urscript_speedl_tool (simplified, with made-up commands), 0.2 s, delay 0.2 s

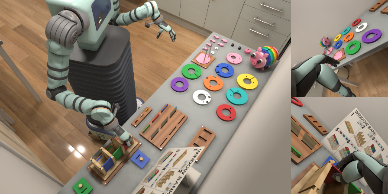R -113 922 395, 5 100 -3, 74 -6 -68, 6, tips 13 30 104, 19 48 105, 4 49 104. L 98 884 1043, 0 100 0, -96 0 28, 81, tips 13 10 103, 18 -89 104, 3 -90 105. Base. Camera 1023, -2 82 57, 100 3 0

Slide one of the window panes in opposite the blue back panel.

right: speedl(in_tool([0.000, 0.000, 0.000, 0.00, 0.00, 0.00]), a=5)
right: rq_move(203)
right: set_thumb([0.000, 0.000, 0.000])
right: set_index([-0.005, -0.006, 0.001])
right: set_middle([0.000, 0.000, 0.000])
left: speedl(in_tool([0.000, 0.000, 0.000, 0.00, 0.00, 0.00]), a=5)
left: rq_move(0)
left: set_thumb([0.000, 0.000, 0.000])
left: set_index([0.000, 0.000, 0.000])
left: set_middle([0.000, 0.000, 0.000])
set_base([0.000, 0.000, 0.00])
